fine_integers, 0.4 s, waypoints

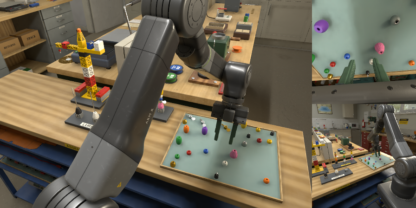R 565 -91 74, -33 -7 -94, 23 -97 -1, 38. Base. Camera -19 -256 624, 64 50 -58, 60 -80 -3
56456,-9142,7435,30410,3626,-5372,3776,0,0,0

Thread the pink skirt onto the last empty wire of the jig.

57749,-13455,6115,30348,3646,-5324,3776,0,-1,0
